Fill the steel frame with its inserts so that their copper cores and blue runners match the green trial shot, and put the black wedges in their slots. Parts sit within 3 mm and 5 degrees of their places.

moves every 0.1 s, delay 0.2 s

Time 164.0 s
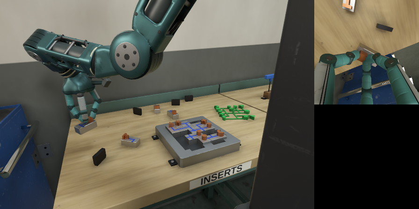C521 R443560383500600500440500420008t500475651i505503650m495503650e493509345

R554499524500505500500
R558499524500506500500
R560500520500507500500
R561499515500507500500
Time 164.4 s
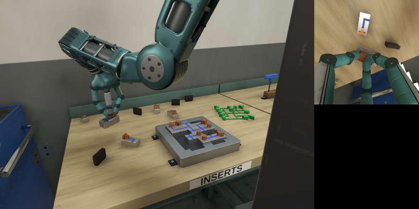C521 R465559392500600500434500425008t500475651i505503650m495503650e509516345

R562499511500507499500
R562499508500508499500
R563499505500509499500
R562499502501510499500
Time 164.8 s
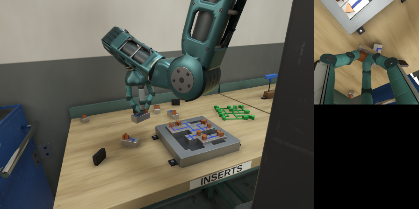C521 R492560397500600499426499433008t500475651i505503650m495503650e524521341

R562499498501511499500
R562499494500511500500
R562499490500512500500
R561499487500513499500
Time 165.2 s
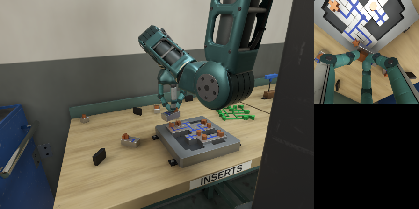C521 R520560396499600500416499445008t500475651i505503650m495503650e535523332

R556503484500513499500
R548508484500512499500
R530513489500508499500
R512515495
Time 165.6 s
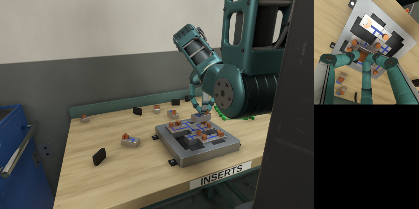C521 R544561389499600500407499462008t500475651i505503650m495503650e539523321

R503510499500501499500
hold
hold
hold
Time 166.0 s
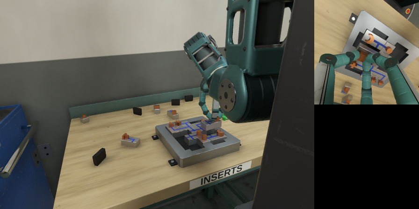C521 R547566388500600500406500465008t500475651i505503650m495503650e539523318

R501503500
R502507500
R502507500500500501500
R501506500
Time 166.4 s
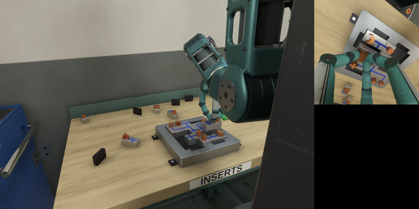C521 R548568388500600500406500465008t500475651i505503650m495503650e539523318

R500505500
R500503499
R500502499
R499502500
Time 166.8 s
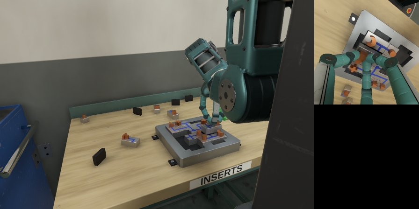C521 R548570388499600499406499465008t500475651i505503650m495503650e539523317

R498503500i460477452
R497503500
R498502499
R499502500
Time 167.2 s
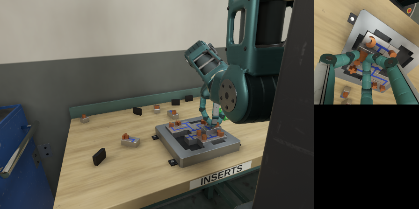C521 R547572388499600499406499465008t500475651i505503650m495503650e539523317

R500502500
R500502500
R500504500
R500506500
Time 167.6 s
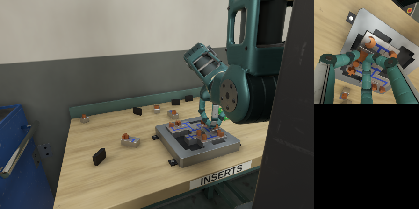C521 R547573388499600500406499465008t500475651i505503650m495503650e539523317

R500505500
R500504500
hold
R500500500
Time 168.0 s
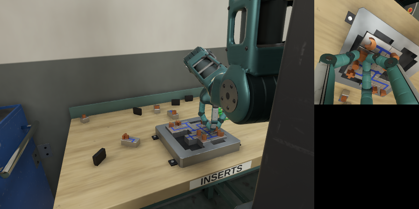C521 R547576388499600500406499465008t500475651i505503650m495503650e539523316

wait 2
R500501500t500530483i466481467m533481467
Rt500511496i487492491m513492491
Rt500499500i500500501m500500501
Rt500499500i501500500m499500500
R500501500t500499500i501501500m499501500
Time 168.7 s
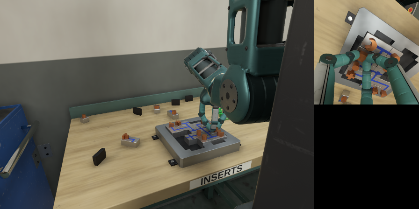C521 R547576388499600500406499465009t500474651i506503651m495503651e539523317

Rt500499500
Ri500500499m500500499
Rt500500499i500500499m500500499
R500498500
R500490500i500500499
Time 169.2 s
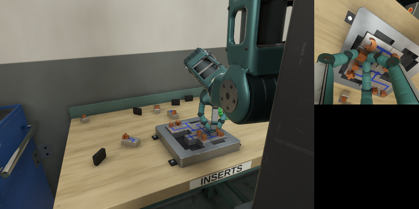C521 R547576388499600500406499465015t500471651i508505651m492504651e539523317

R500483501500499500500
R497485507500496500500i501501500m499501500
R494491515500492500500t500500501i507504501m492504501
R487497531500484500500i511506502m489506502
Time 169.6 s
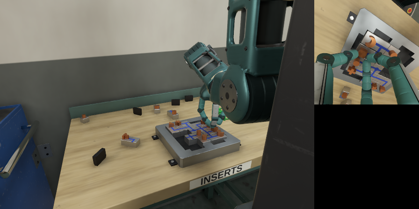C521 R547571389499600500407499463015t500471651i508505650m492504650e539523318

R479500546500477500500t500501502m490506502
R474500554500473500500t500502501
R471499556501472500500t500504501i503502501
R468499555501473500500t500504500
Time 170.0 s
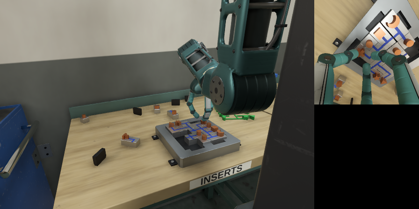C521 R539570407500600499423499436030t500472652i518511652m482511652e537523332

R465500554501473500500t500504500
R463500553501474500500
R462500551501474501500
R460500550501475501500
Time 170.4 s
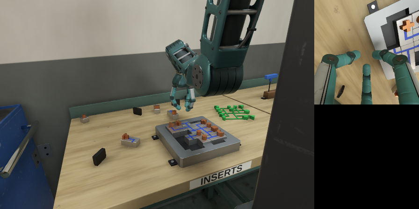C521 R525570431501600499455499411029t500477652i519511653m481511653e532519352

R458500549501476500500
R458499545501477500500
R461499539501479501500
R471501527501485501500
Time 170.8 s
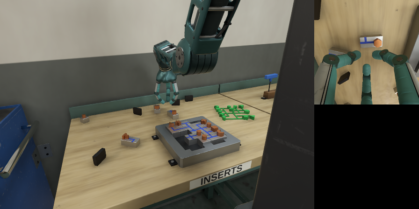C521 R507570452501600499490499400028t500477652i520511653m481511653e524509372

R482502515501491501500
R492501507
hold
hold
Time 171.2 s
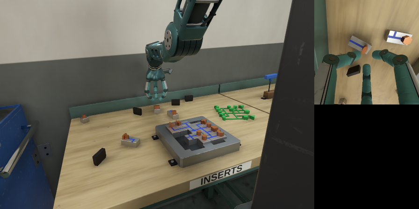C521 R499570461501600500506500400028t500477652i520511653m481511653e520501381

hold
R500509499
R501516498
R501518497
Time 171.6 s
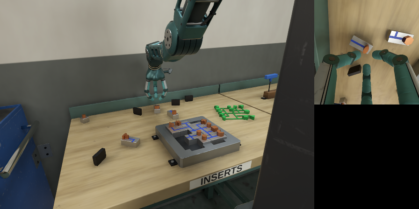C521 R499572461500600500506500400028t500477652i520511653m481511653e520501381

R501517498500501500500
R500514498
R500510499
R500507500
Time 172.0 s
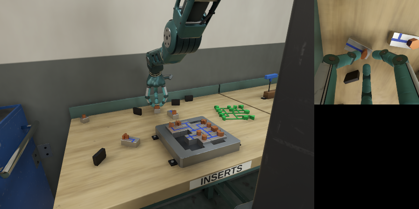C521 R499579460500600500505500400028t500477652i520511653m481511653e519500383

R500505501
R500503500
hold
hold
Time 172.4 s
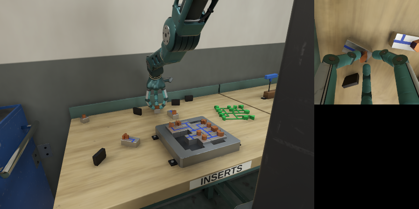C521 R499582460500600500505500400028t500477652i520511653m481511653e519499384

Rt500503500i497498500m503498500
Rt500505500i495497500m505497500
hold
Rt500499500i495497500m505497500
Ri495497500m505497500
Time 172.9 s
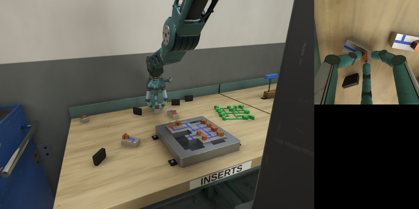C521 R499581460500600500505500400021t500480653i516509653m484509653e519499384

Rt500498500i495497500m505497500
Ri495497500m505497500
Ri495497500m505497500
Ri495497500m505497500
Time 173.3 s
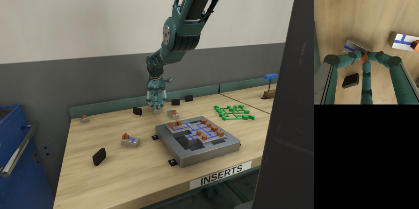C521 R499582460500600500505500400014t500478653i510506653m490506653e519499384

Rt500501500i498499499m502499499
Rt500511495i486492490m514492490
Rt500527485i470483473m530482473
Rt500539473i459477453m541476453
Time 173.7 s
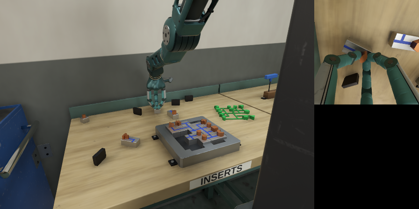C521 R499582460500600500505500400008t500479653i507504652m493504652e519499384

Rt500539471i459476450m541476450
R500497501m540477451
R500485501
R500471501t500538472m541477450
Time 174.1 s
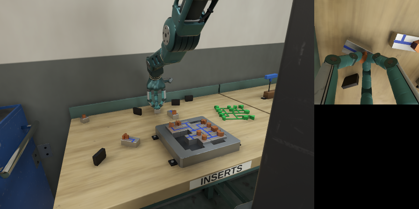C521 R499582460500600500505500400004t500481651i505503651m495503651e519499384

R500466499
R500464499
R500465499
R500467500
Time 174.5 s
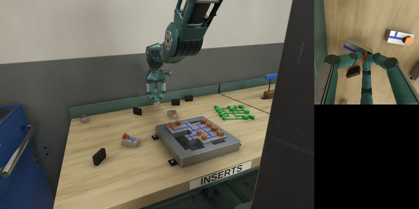C521 R499569460500600500505500400004t500481651i505503651m495503651e521503380

R500481500
R500493501
hold
R500498500
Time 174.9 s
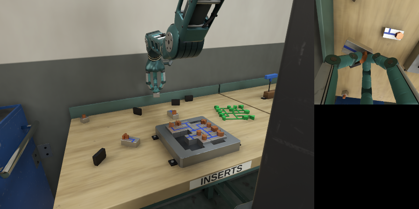C521 R499560460500600500505500400004t500481651i505503651m495503651e521503379

B499500500
B491500500
B476500500
B461500500
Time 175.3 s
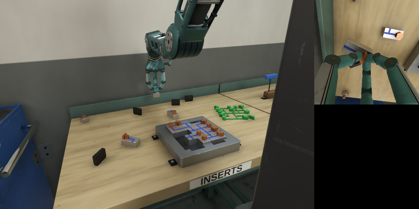C521 R499560459500600499505499400004t500481651i505503651m495503651e521503378

B452500499
B448500499
B451500499
B461500500
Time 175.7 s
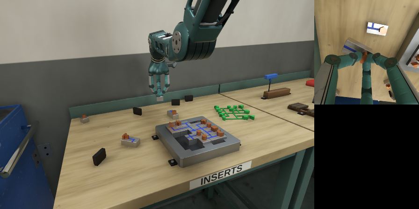C521 R505560440500600500505500400004t500481651i505503651m495503651e526503360

B476500500
R498503506
hold
hold
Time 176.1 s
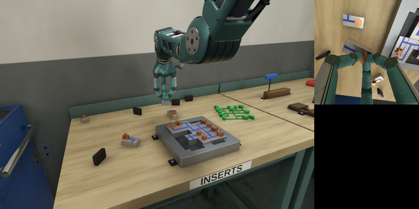C521 R509559428500600500505500400004t500481651i505503651m495503651e530503348

hold
hold
hold
hold
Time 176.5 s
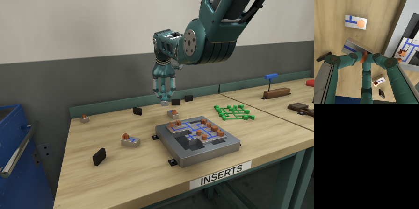C521 R508560429500600500505500400004t500481651i505503651m495503651e530503349

hold
hold
hold
R502498499500506500500
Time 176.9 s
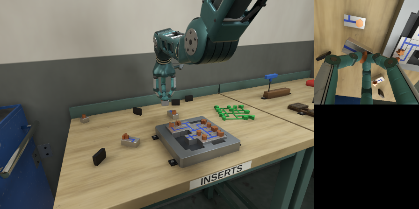C521 R508560429500600500505500400004t500481651i505503651m495503651e530503349

R504497497501514500500
R507498496501525500500
R510499495500535500500
R511499494500541500500
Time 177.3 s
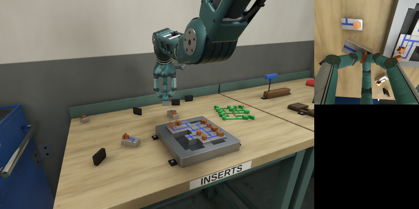C521 R510560428500600500483500401004t500481651i505503651m495503651e529503349

R512498493501544500500
R513498492501545499500
R513498492500545499500
R512498493500545500500
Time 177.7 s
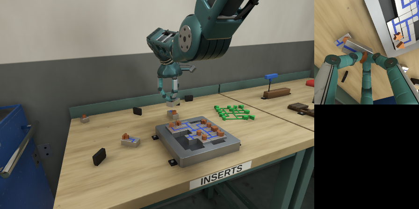C521 R515560425500600500427500431004t500481651i505503651m495503651e526500351

R513498494500546500500
R512498497501545501500
R511497501503544501500
R511496502504544502500
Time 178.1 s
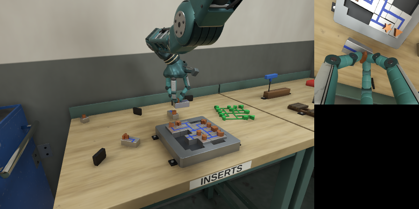C521 R520560423499600501400499493004t500481651i505503651m495503651e525492359

R511495502506544504500
R510495507509544505500
R509495513511543507500
R509494515510543509500
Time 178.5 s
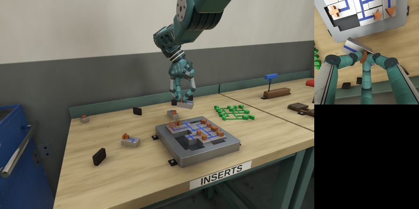C521 R525559425498599512417491555004t500481651i505503651m495503651e528485365

R510495514508543510500
R511496512505543511500
R512497509504543512500
R513497502500543511500
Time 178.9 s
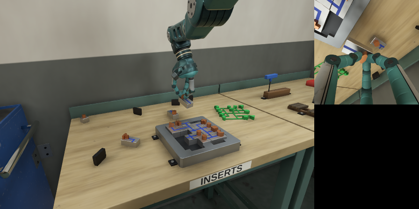C521 R529557431496596527469474592004t500481651i505503651m495503651e536483368

R514499493496542511500
R515501485491542509500
R515504478485541507500
R514504478483541505500
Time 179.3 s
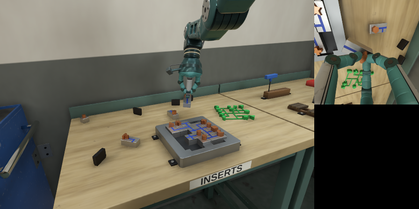C521 R535558429499597523535479591004t500481651i505503651m495503651e544487366

R514504478484540503500
R513505477489537502500
R511505476494533501500
R508510479498524500500
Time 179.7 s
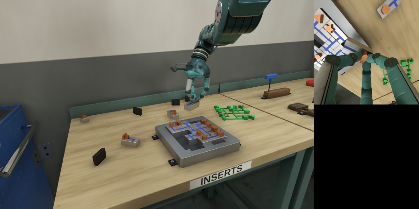C521 R541560419500600502581499558004t500481651i505503651m495503651e551492362

R504514486500515500500
R502511493500507500500
hold
R500500501500500501500
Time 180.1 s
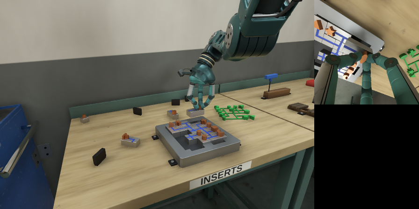C521 R543565412500600500594500535004t500481651i505503651m495503651e553502353

hold
hold
R501502500499500500500
R503507501
